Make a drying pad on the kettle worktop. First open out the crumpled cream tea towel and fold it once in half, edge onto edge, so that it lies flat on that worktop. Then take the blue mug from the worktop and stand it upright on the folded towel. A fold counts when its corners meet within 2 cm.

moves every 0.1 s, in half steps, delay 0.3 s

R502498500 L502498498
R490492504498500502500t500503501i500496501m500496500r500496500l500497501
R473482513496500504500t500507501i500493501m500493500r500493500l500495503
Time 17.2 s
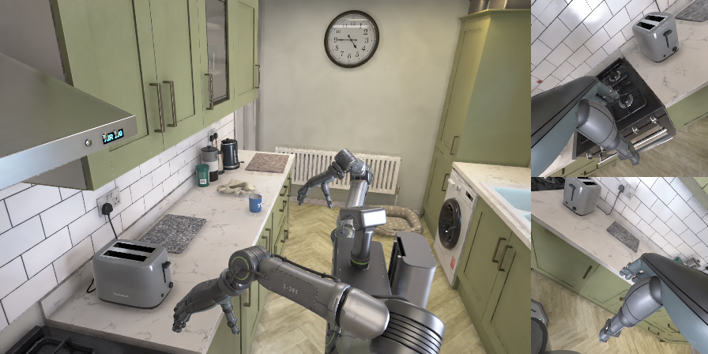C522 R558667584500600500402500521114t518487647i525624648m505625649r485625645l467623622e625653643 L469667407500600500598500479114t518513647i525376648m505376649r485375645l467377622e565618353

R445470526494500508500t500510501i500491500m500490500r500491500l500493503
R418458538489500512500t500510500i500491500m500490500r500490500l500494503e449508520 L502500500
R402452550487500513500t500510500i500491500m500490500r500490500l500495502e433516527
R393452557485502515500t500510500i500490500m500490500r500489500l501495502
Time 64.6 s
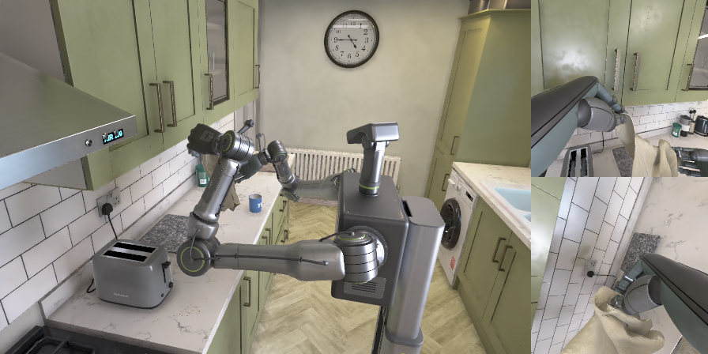C522 R457628578424514436454557568000t518545649i525565650m502561651r486557645l467560629e539671636 L451580514485558580586548482000t520444647i526434651m503443648r485443645l467440630e457641444

hold
hold
hold
hold
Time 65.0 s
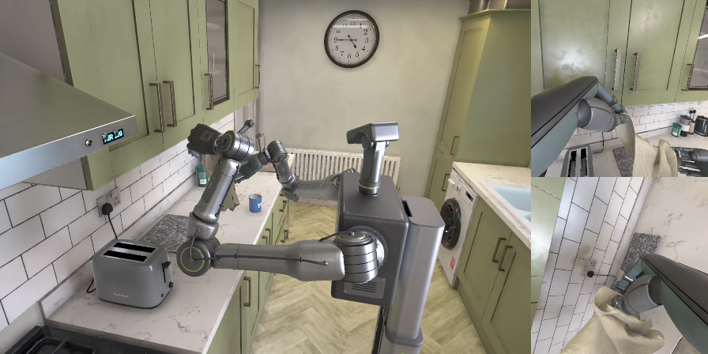C522 R457628578424514436454557568000t518545649i525565650m502561651r486557645l467560629e539671636 L451580514485558580586548482000t520444647i526434651m503443648r485443645l467440630e457641444

hold
hold
hold
hold
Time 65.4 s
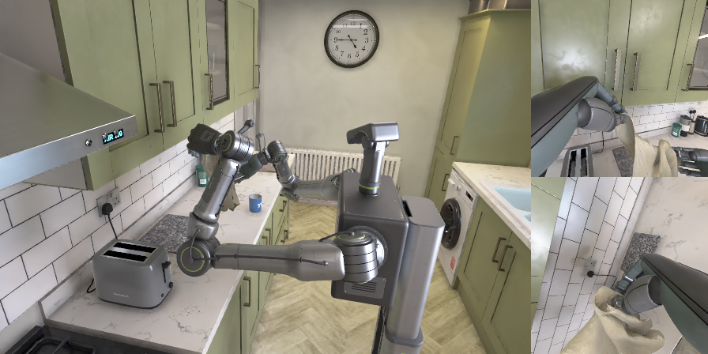C522 R457628578424514436454557568000t518545649i525565650m502561651r486557645l467560629e539671636 L451580514485558580586548482000t520444647i526434651m503443648r485443645l467440630e457641444

hold
hold
R508510506500498494500
R513524519499496484500t505540480i499479490m503490494r500501498l499505501
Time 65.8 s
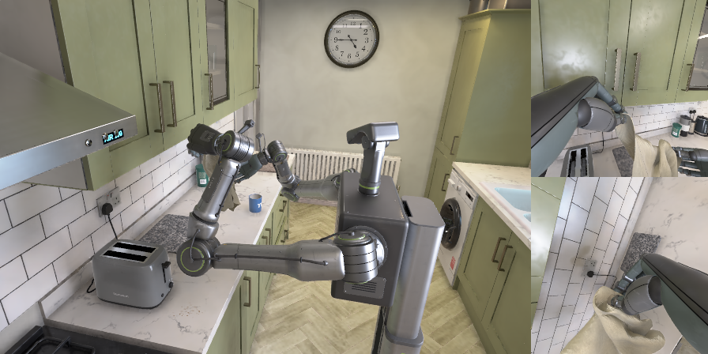C522 R457628578424514436454557568000t518545649i525565650m502561651r486557645l467560629e539671636 L451580514485558580586548482000t520444647i526434651m503443648r485443645l467440630e457641444

R524540537497494472500t502510494i500501497m501509497r499516500l498517502
R536552550496490462500t499483499i499523501m500526501r500525500l500526501
R548556554492488456500t497476500i497522500m501519499r500527500
R556550552488488453500t498474502i497520500m502517499r500517499l501510499
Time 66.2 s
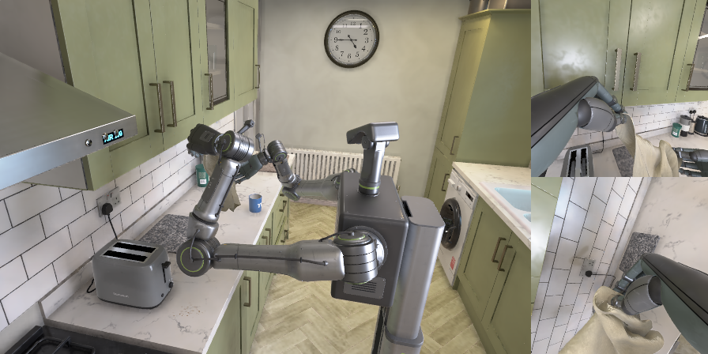C522 R457630579425517436455558567000t519545649i528564650m503562651r485559645l467561630e541670638 L451580513485558580586548482000t520444647i526434651m503443648r485443645l467440630e457641444

R560542545482490453500t500489500i498507498m501507498r500506499l501507499
R562532537478490455500t500498500i499502499
R563522529474492459500i500499500
R563514523470492461500 L502498496
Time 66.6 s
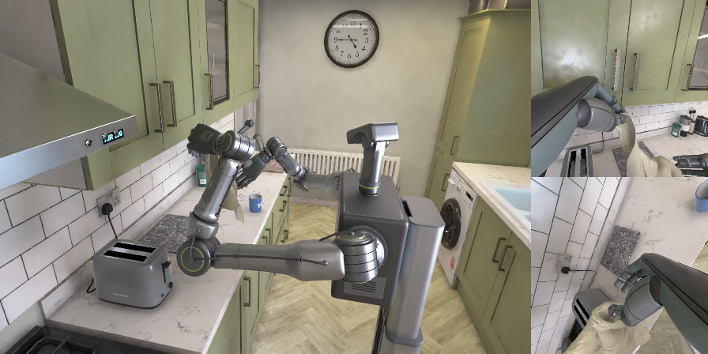C522 R466641588436531430468572561048t518522648i525589650m505587649r485589645l466587631e559659650 L452580514485558580586548482000t520444647i526434651m503443648r485443645l467440630e457641444

R561506515466494464500m500499500 L504494506
R558500509463494466500 L503490518498500498500
R554492502461496468500 L503484532496498496500
R548486496459496472500 L504480544494498496500
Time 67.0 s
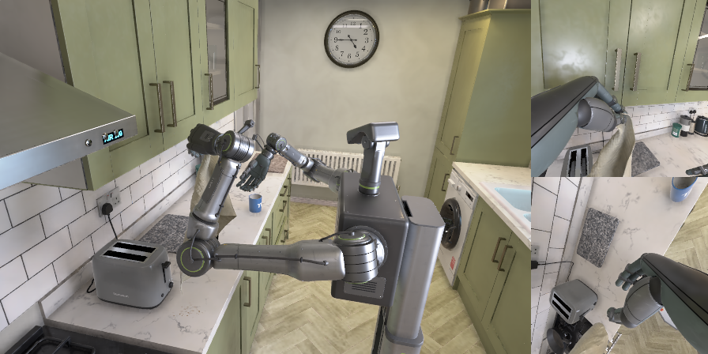C522 R476645593447533422484587548049t518522648i525589649m504589649r485589644l467591630e572649656 L451580513485558580586548482000t520444647i526434651m503443648r485443645l467440630e457641444

R542482492457498474500 L504478552494498494500
R538478490457498476500 L504478554494498494500
R533476487455500478500 L504476554494498494500
R527474485455500480500 L504476554494498494500
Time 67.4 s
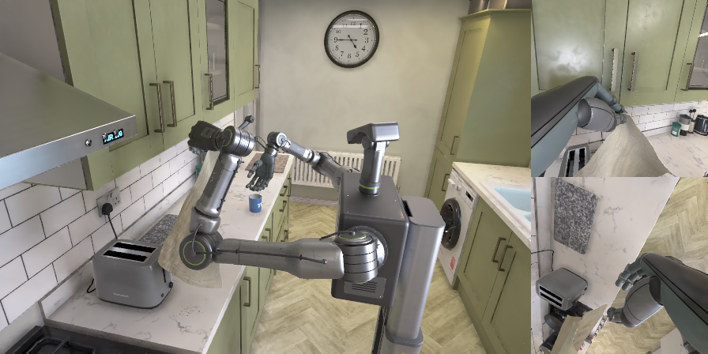C522 R484644593453525415498596529048t518522648i525589649m504588649r485589644l467591630e580644658 L452578518485559579586547481000t520444647i526434651m503443648r485443645l467440630e458638450

R521474483453500482500 L504476552494498494500
R517474485453500482500 L506476554496498496500
R513474485453500484500 L506476554496498494500
R511476486453502484500 L504476554496496494500
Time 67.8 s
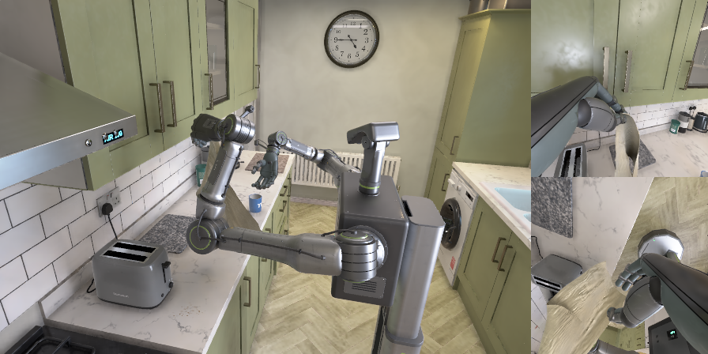C522 R489640591456506411512599501048t518522648i525589649m504588649r485589644l467591630e587641659 L452575529487563577589542480000t520443647i526434651m503443648r485443645l467440630e462632463

R509478486453502486500 L504476554494496494500
R505480488453502486500 L504476554494496496500
R502482490451502486500 L506476554494498496500
R500486490451502486500 L504476554494498494500
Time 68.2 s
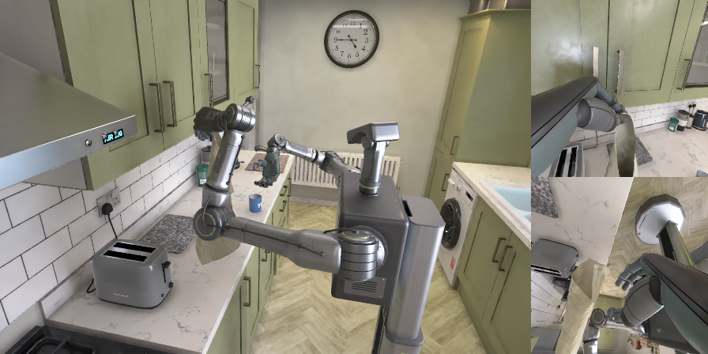C522 R491635589454487412522594474048t518522648i525589649m504588649r485589644l467591630e589644658 L452571538489565575590538480000t520443647i526434651m503443648r485443645l467440630e466626472

R498488492451502486500 L504476554496498494500
R498492492452500488500 L504476554496498494500i495535483
R498494492452500488500 L506476554496498494500
R496498494452500488500 L506476554494498494500
